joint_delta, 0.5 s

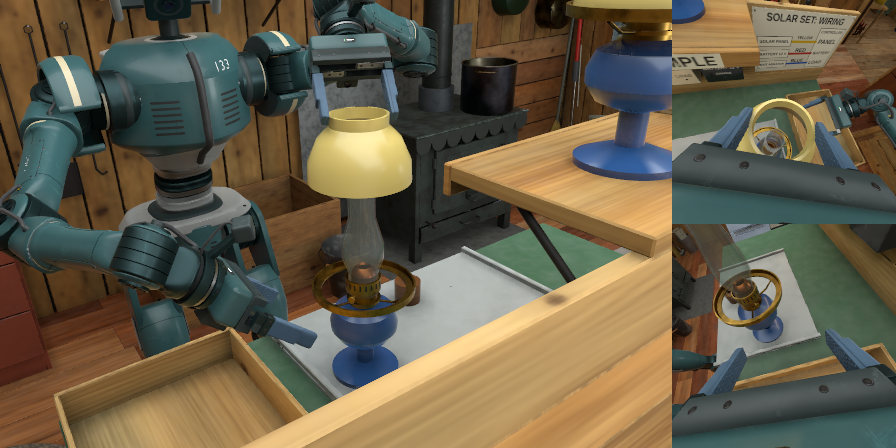R joints 65 26 -49 58 -80 78 -65, 615 -104 216, 8 76 -64, 100 -10 0, 110. L joints 100 35 -71 102 -111 75 44, 561 64 448, 69 -34 -64, -43 -90 2, 84. Torso joints 438. Base. Camera 1185 -395 642, -76 50 -42, 57 82 -4

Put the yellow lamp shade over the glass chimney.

R498500500501500499499500 L402534439571385420559490 T502 B500500500
